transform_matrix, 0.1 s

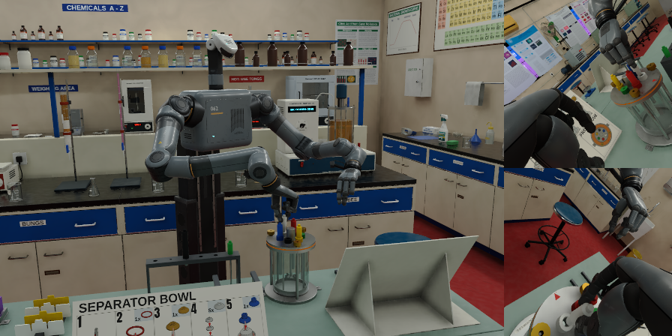R 549 -79 262, 1 0 -100, 15 99 0, 3, tips 16 33 123, 25 61 125, 6 45 63, -14 43 57. L 590 184 281, 17 -30 -94, -47 81 -35, 19, tips 16 -22 123, 26 -71 125, 6 -44 74, -13 -41 66. Base. Camera 1611 -1080 730, -76 62 -20, 63 77 -2
right matrix: -0.989 0.150 0.005 0.549 0.150 0.989 0.002 -0.079 -0.005 0.003 -1.000 0.262; gripper: 0.003; thumb: 0.016 0.033 0.123; index: 0.025 0.061 0.125; middle: 0.006 0.045 0.063; ring: -0.014 0.043 0.057
left matrix: -0.866 -0.469 0.171 0.590 -0.500 0.812 -0.301 0.184 0.002 -0.346 -0.938 0.281; gripper: 0.019; thumb: 0.016 -0.022 0.123; index: 0.026 -0.071 0.125; middle: 0.006 -0.044 0.074; ring: -0.013 -0.041 0.066
base: 0.000 0.000 0.000

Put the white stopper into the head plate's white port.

right matrix: -0.989 0.150 0.004 0.549 0.150 0.989 0.002 -0.079 -0.004 0.002 -1.000 0.256; gripper: 0.000; thumb: 0.021 0.053 0.116; index: 0.023 0.041 0.116; ring: -0.013 0.043 0.057
left matrix: -0.866 -0.469 0.171 0.590 -0.500 0.812 -0.301 0.185 0.002 -0.346 -0.938 0.281; thumb: 0.017 -0.022 0.123
